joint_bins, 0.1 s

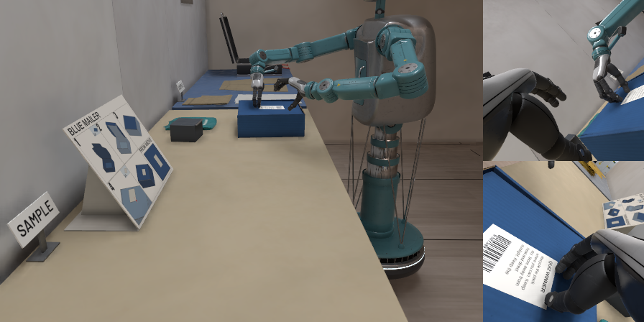R joints 81 15 -75 59 97 -62 -46, 581 -11 114, 0 3 -100, 15 99 3, 32, tips 14 23 125, 21 69 126, 4 69 125. L joints 12 74 -27 122 21 5 43, 477 219 185, 54 -50 -67, -50 45 -74, 80, tips 15 1 124, 21 -94 126, 4 -94 125. Torso joints 294. Base. Camera 570 1845 503, 5 -94 -34, -100 -4 -2

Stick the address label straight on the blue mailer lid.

129 129 127 133 127 125 129 86 128 128 128 128 128 128 128 128 128 127 128 129 128 128 128 128 211 128 128 128 128 128 128 128 128 128 128 128 128 128
